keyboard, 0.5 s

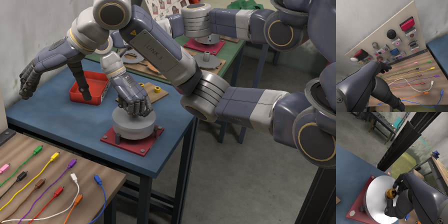R -37 715 973, 0 100 0, 87 0 -49, 19, tips 17 24 107, 17 71 108, 6 44 74, -10 40 66, -22 39 60. L -184 466 692, 0 100 0, 100 0 -8, 96, tips 15 12 123, 21 -106 124, 4 -106 125, -13 -107 122, -28 -104 102. Base. Camera 803, 6 58 81, 100 -9 0

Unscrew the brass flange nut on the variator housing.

R> a2 w2 e59 L> w1
